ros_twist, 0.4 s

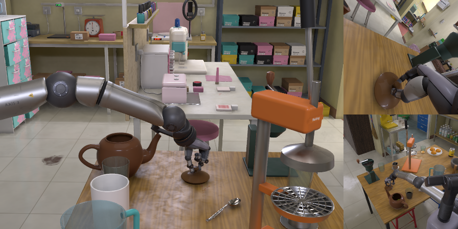R 703 -67 37, 0 0 -100, 88 48 0, 6, tips 13 26 104, 13 53 105, 6 37 54, -8 34 49. Camera 478 -1107 548, 14 94 -31, 99 -14 1

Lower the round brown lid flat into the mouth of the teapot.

twist: {linear: {x: -0.005, y: 0.001, z: 0.137}, angular: {x: 0.00, y: 0.00, z: 0.05}}
gripper: {position: 0.000}
thumb: {thumb_x: 0.000, thumb_y: 0.000, thumb_z: 0.000}
index: {index_x: 0.000, index_y: 0.000, index_z: 0.000}
middle: {middle_x: 0.000, middle_y: 0.003, middle_z: -0.001}
ring: {ring_x: 0.000, ring_y: 0.003, ring_z: -0.004}
